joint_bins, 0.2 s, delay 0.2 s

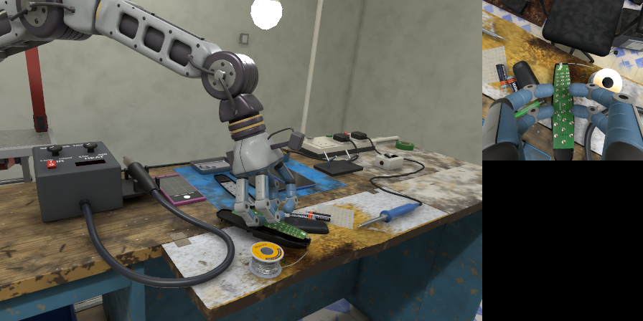R joints -35 66 43 -5 46 100, 1025 494 41, 38 20 -90, 46 -89 0, 19, tips 18 -19 129, 18 16 129, -18 21 131, -18 -21 130. Torso joints 362. Camera 1404 160 315, -79 53 -33, 53 84 7

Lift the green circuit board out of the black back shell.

124 127 131 114 131 161 39 128 128 128 128 128 128 128 128 128 128 128 128 128
